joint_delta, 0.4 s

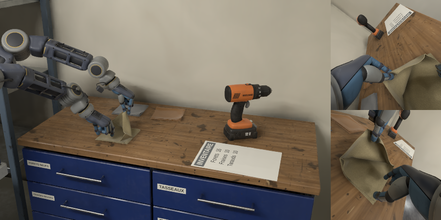R joints -50 50 12 73 -54 34 96, 619 431 1060, -4 27 -96, 100 9 -2, 28, tips 13 12 104, 13 67 105, 5 37 63, -9 34 56. L joints 81 47 58 88 -48 32 9, 673 534 1123, 0 0 -100, -94 -34 0, 0, tips 13 -35 105, 16 -46 106, 5 -38 53, -8 -36 47. Torso joints 631. Camera 1283 -813 1726, -29 88 -38, 95 31 0

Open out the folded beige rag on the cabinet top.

R494514490497494489512501t500500500i500500500m500500500r500500500 Lt500485494i500516494m500500500r500500501
